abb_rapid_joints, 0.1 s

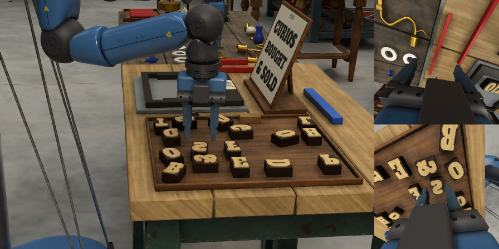R joints 35 -2 111 0 -109 72, 354 -411 62, 0 0 -100, -95 31 0, 42. L joints 7 23 81 0 -104 -7, 570 274 82, 0 0 -100, 0 -100 0, 94. Torso joints 739. Base. Camera 39 -1546 536, 23 90 -36, 97 -24 2
T_ROB_R: MoveAbsJ [35.5,-2.1,110.5,0.0,-108.6,72.5], vmax, fine, tool0;
T_ROB_R: g_MoveTo 41.8;
T_ROB_L: MoveAbsJ [6.8,23.1,80.8,0.0,-104.0,-6.8], vmax, fine, tool0;
T_ROB_L: g_MoveTo 94.0;
Set_torso [739.5];
Set_base [0.0,0.0,0.0];

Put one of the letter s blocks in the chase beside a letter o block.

T_ROB_R: MoveAbsJ [35.2,-2.1,110.5,0.0,-108.6,59.7], vmax, fine, tool0;
T_ROB_R: g_MoveTo 46.8;
Set_base [0.1,-0.1,0.0];
